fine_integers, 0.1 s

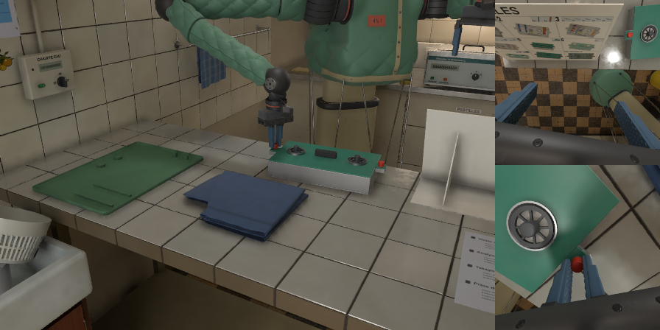R 393 -491 79, 0 0 -100, 32 -95 0, 16. L 657 4 397, 0 0 -100, -81 -59 0, 110. Base. Camera 1707 -849 589, -90 18 -40, 20 98 0
39306,-49060,7920,30970,5008,42,1635,65668,356,39732,-28016,14187,24,11000,0,0,0

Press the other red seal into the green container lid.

39242,-48977,7044,31010,5034,0,34,65678,359,39724,-28017,14188,34,11000,-2,1,-1
